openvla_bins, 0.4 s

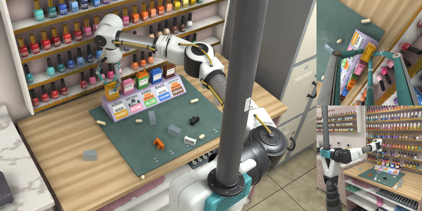R -195 -83 1634, -6 72 69, -54 -60 59, 21, tips 0 -25 199, 9 10 197, -8 10 197. Base. Camera 1192, 4 -73 -68

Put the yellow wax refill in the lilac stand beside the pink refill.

128 137 137 128 128 128 9 128 128 128 128 128 128 128 128 128 128 128 128
